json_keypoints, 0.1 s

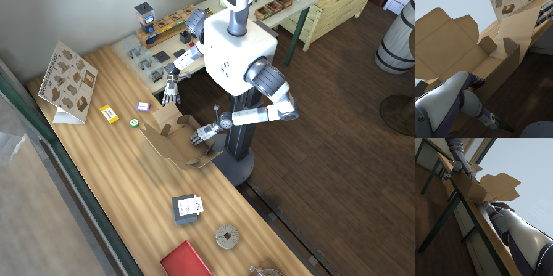R 211 -304 796, 31 35 -88, 58 66 47, 27, tips 55 104 75, 26 140 101, 4 153 103, -18 145 97, -41 124 83. L 232 -6 809, 10 -16 -98, -93 34 -16, 96, tips 16 11 122, 21 -102 125, 4 -104 125, -12 -104 122, -28 -101 104. Base. Camera 759 661 2244, -33 -39 -86, -77 63 2
{"right": {"points": [173.4, -346.1, 901.6, 197.3, -319.3, 784.7, 224.8, -288.0, 807.0], "thumb": [55.2, 104.0, 74.5], "index": [26.1, 139.8, 101.5], "middle": [4.1, 152.8, 103.0], "ring": [-17.6, 145.2, 97.1], "little": [-40.5, 124.5, 83.4]}, "left": {"points": [219.7, 13.2, 927.1, 178.4, 13.3, 800.4, 285.9, -26.3, 818.4], "thumb": [15.7, 11.4, 122.5], "index": [20.7, -102.3, 125.4], "middle": [3.7, -103.9, 125.3], "ring": [-12.5, -104.3, 121.6], "little": [-27.6, -100.9, 103.8]}, "base": [0.0, 0.0, 0.000]}

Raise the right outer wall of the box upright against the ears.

{"right": {"points": [206.2, -337.8, 928.3, 226.7, -305.6, 812.0, 249.6, -270.3, 835.9], "thumb": [55.1, 104.1, 74.4], "index": [27.1, 143.8, 95.5], "middle": [4.2, 154.0, 101.6], "ring": [-17.6, 144.9, 96.6], "little": [-39.7, 124.7, 83.9]}, "left": {"points": [223.8, 13.6, 914.7, 179.3, 14.1, 791.2, 278.7, -22.2, 801.0], "thumb": [14.6, 13.1, 121.5], "index": [20.9, -103.1, 125.1], "middle": [2.9, -94.2, 128.1], "ring": [-12.5, -104.6, 121.6], "little": [-27.5, -100.8, 103.8]}}
